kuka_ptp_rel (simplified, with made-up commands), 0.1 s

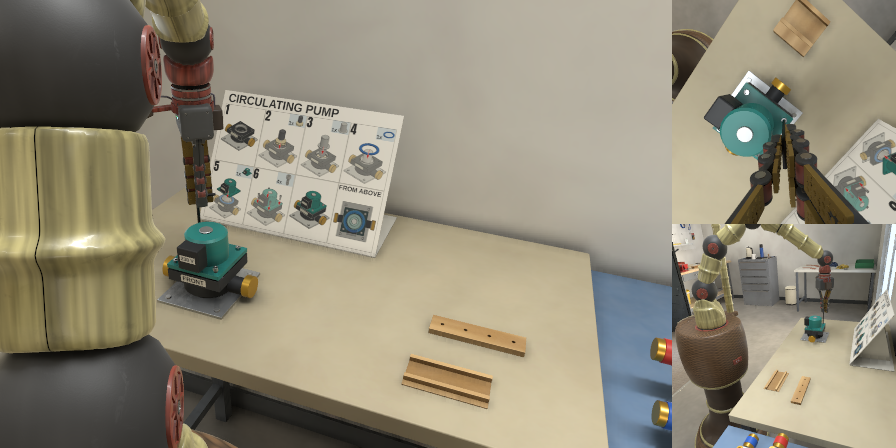R joints -42 24 22 80 0 53 75, 511 437 168, 0 1 -100, 55 83 1, 4. Torso joints 259. Base. Camera -78 -266 618, 72 49 -49, 58 -81 4

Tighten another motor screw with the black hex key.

PTP_REL {A1 -0.07, A2 -0.31, A3 0.17, A4 0.31, A5 -0.14, A6 -0.53, A7 2.56}
GRIP(0.0)
